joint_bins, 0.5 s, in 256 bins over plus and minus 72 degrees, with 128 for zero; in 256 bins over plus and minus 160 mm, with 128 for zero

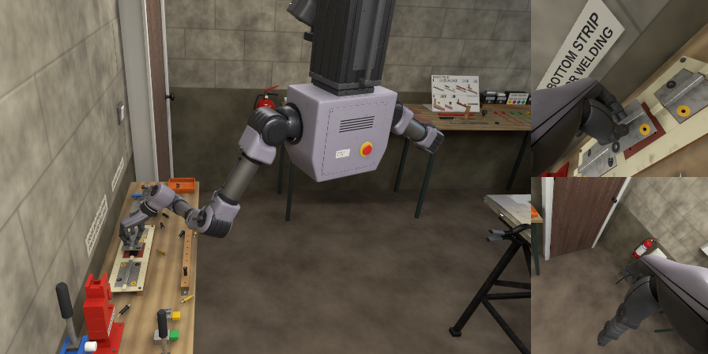R joints 2 62 133 47 -81 37, 454 -396 1216, 0 0 -100, 100 0 0, 96, tips 15 -12 123, 26 105 124, 5 106 125, -16 106 122, -40 102 103. L joints -1 28 79 -15 -73 71, 384 589 918, -15 13 -98, -36 -93 -7, 8, tips 15 -33 124, 21 -56 125, 5 -56 125, -12 -43 55, -28 -40 51. Torso joints 792. Base. Camera -965 788 1892, 77 -43 -46, -46 -88 5

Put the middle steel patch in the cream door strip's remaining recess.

128 128 128 128 128 128 255 128 128 128 128 128 128 128 128 128 128 128 128 128 128 128 128 126 123 126 135 130 0 128 128 128 128 128 128 128 128 128 128 128 128 128 128 128 128 128 128 128
